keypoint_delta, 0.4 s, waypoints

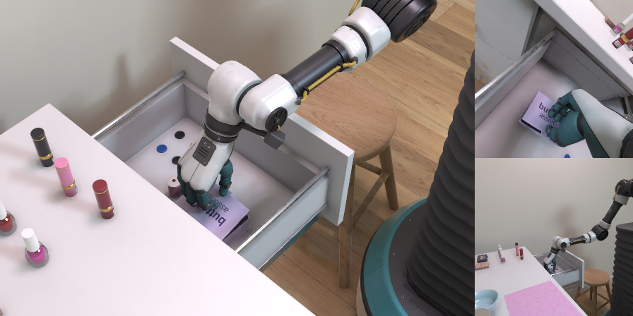R -56 999 740, 13 98 13, -70 18 -69, 13, tips 15 33 124, 21 61 125, 4 61 125, -13 61 122, -28 64 109. Camera 1669, -2 77 64, 100 2 0

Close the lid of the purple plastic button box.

R502523501512494512507500507t500499501i500500500m500500500r500500500l500500500
